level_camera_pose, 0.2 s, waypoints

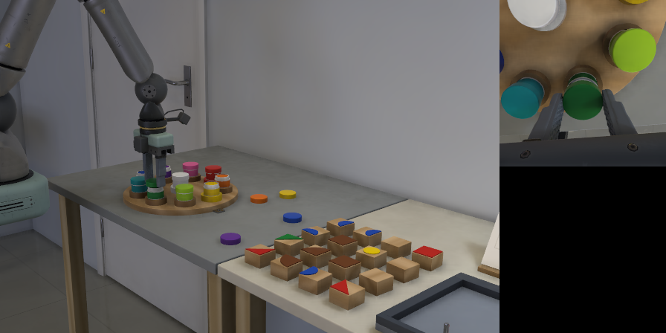R -233 448 1527, 0 100 0, 65 0 -76, 43. Camera 522, 0 26 97, 100 0 0
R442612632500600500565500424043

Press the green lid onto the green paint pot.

R442615632500600500565500424032
